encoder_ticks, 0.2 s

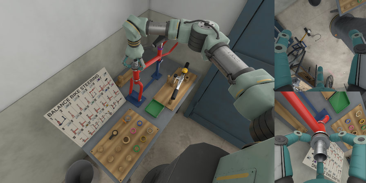R joints 88 47 -92 66 -123 105 60, 589 -403 324, 0 0 -100, -27 96 0, 49, tips 0 -32 133, 28 16 133, -28 16 133. L joints 135 58 -106 102 -114 137 -98, 408 349 594, 0 0 -100, 0 -100 0, 142, tips 0 82 147, 71 -41 147, -71 -41 147. Torso joints 482. Base. Camera 246 47 897, 34 -45 -82, -82 -57 -3
3053,2583,1005,2795,652,3238,2727,49,0,-32,133,28,16,133,-28,16,133,3588,2713,842,3207,746,3611,937,142,0,82,147,71,-41,147,-71,-41,147,482,0,0,2048

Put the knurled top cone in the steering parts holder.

3030,2585,1050,2798,612,3266,3091,49,0,-32,133,28,16,133,-28,16,133,3588,2713,842,3207,746,3611,937,142,0,82,147,71,-41,147,-71,-41,147,482,0,0,2048
